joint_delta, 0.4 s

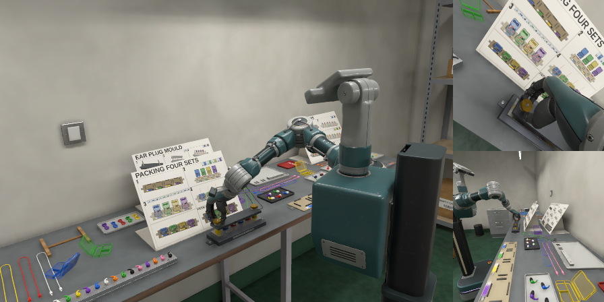R joints 107 31 -115 113 58 -72 99, 548 -45 80, 1 -1 -100, 99 -15 1, 19, tips 6 29 123, 25 64 125, 5 62 125, -10 43 56, -22 42 51. Torso joints 603. Base. Camera -186 807 668, 60 -75 -27, -79 -61 -5

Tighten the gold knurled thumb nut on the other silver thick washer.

R500497502499501500503515t506490500i500510500m501511500r500499501l501499501 B500500500
